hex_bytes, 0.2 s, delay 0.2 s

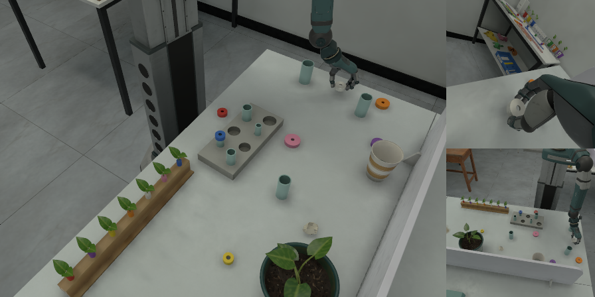R 436 895 1069, 1 100 0, 99 -1 -15, 35, tips 15 21 124, 24 71 126, 6 71 125. Base. Camera 938, 0 76 65, 100 0 0

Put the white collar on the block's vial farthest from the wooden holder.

6AA6277727C17EA89EC8C800800800800800800800800800800800800
